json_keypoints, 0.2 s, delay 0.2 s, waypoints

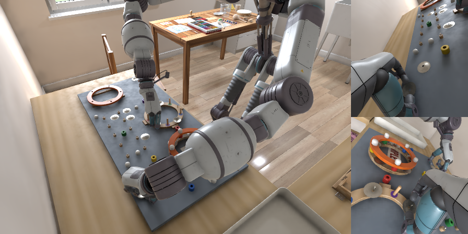R 665 40 789, 1 2 -100, 42 91 2, 15, tips 24 33 134, 26 82 135, 8 54 84. L 878 302 774, 1 -2 -100, -43 90 -2, 17, tips 24 -31 133, 26 -83 135, 8 -53 89. Base. Camera 989 676 1428, -43 -63 -64, -82 57 -1
{"right": {"points": [663.0, 37.7, 908.8, 657.2, 23.7, 788.4, 672.1, 55.9, 789.2], "thumb": [24.4, 32.6, 133.8], "index": [25.8, 82.4, 135.4], "middle": [8.4, 54.4, 84.4]}, "left": {"points": [876.7, 303.9, 893.7, 870.4, 318.2, 773.3, 886.1, 284.8, 774.1], "thumb": [24.1, -31.2, 132.9], "index": [25.6, -83.5, 134.6], "middle": [8.4, -53.4, 89.3]}, "base": [0.0, 0.0, 0.000]}

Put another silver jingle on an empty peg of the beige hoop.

{"right": {"points": [663.9, 38.1, 908.7, 657.4, 23.2, 788.4, 672.9, 56.6, 789.0], "thumb": [24.3, 31.6, 133.7], "index": [26.0, 83.4, 135.3], "middle": [8.4, 54.4, 84.3]}, "left": {"points": [877.0, 304.5, 895.7, 871.3, 316.7, 775.3, 885.3, 286.3, 776.2], "thumb": [24.0, -33.4, 131.9], "index": [25.6, -79.4, 133.6], "middle": [8.4, -54.0, 86.4]}, "base": [-0.1, 0.5, 0.001]}
